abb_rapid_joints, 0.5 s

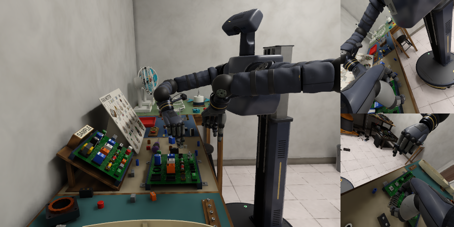R joints 78 9 -87 88 102 -58 -31, 417 142 76, -10 2 -100, -24 97 4, 17, tips 15 24 124, 15 68 125, 7 44 66, -10 40 59, -21 40 53. L joints 47 97 -51 132 124 -65 -65, 300 282 132, 0 0 -100, 6 100 0, 25, tips 15 -19 124, 15 -75 126, 6 -43 74, -10 -40 66, -21 -40 59. Torso joints 634. Base. Camera 594 1065 401, -15 -97 -21, -99 16 -3
T_ROB_R: MoveAbsJ [78.0,9.3,-87.2,87.7,102.0,-57.7,-31.5], vmax, fine, tool0;
T_ROB_R: g_MoveTo 17.2;
T_ROB_R: Set_thumb [14.8,23.9,123.8];
T_ROB_R: Set_index [15.2,68.5,125.2];
T_ROB_R: Set_middle [6.6,43.8,66.3];
T_ROB_R: Set_ring [-9.6,40.2,58.8];
T_ROB_R: Set_little [-21.2,40.2,53.1];
T_ROB_L: MoveAbsJ [47.0,96.8,-51.1,132.2,124.0,-65.2,-65.4], vmax, fine, tool0;
T_ROB_L: g_MoveTo 25.1;
T_ROB_L: Set_thumb [14.9,-18.9,124.4];
T_ROB_L: Set_index [15.3,-74.6,125.6];
T_ROB_L: Set_middle [6.5,-43.3,74.2];
T_ROB_L: Set_ring [-9.6,-40.5,66.1];
T_ROB_L: Set_little [-20.9,-39.5,59.3];
Set_torso [634.1];
Set_base [0.0,0.0,0.0];

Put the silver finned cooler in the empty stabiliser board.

T_ROB_R: MoveAbsJ [78.2,5.6,-88.4,81.1,94.5,-49.4,-12.1], vmax, fine, tool0;
T_ROB_R: g_MoveTo 2.8;
T_ROB_R: Set_thumb [15.2,32.0,122.0];
T_ROB_R: Set_index [16.3,59.6,123.1];
T_ROB_R: Set_middle [6.6,44.3,63.3];
T_ROB_R: Set_ring [-10.1,41.5,56.6];
T_ROB_R: Set_little [-21.2,41.1,51.8];
T_ROB_L: g_MoveTo 24.7;
T_ROB_L: Set_thumb [15.2,-18.7,124.3];
T_ROB_L: Set_index [15.2,-74.6,125.6];
T_ROB_L: Set_middle [6.2,-43.3,73.8];
T_ROB_L: Set_ring [-9.7,-40.2,65.4];
T_ROB_L: Set_little [-20.7,-39.5,59.3];
